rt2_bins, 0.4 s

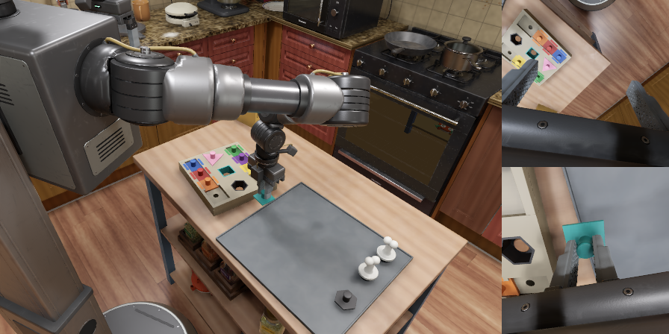R 393 -369 86, 0 0 -100, -45 -89 0, 19. L 315 15 490, 0 0 -100, 0 100 0, 110. Base. Camera -353 -615 832, 72 28 -64, 38 -92 2

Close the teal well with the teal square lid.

0 164 192 128 128 128 124 255 128 128 128 128 128 128 0 128 128 128
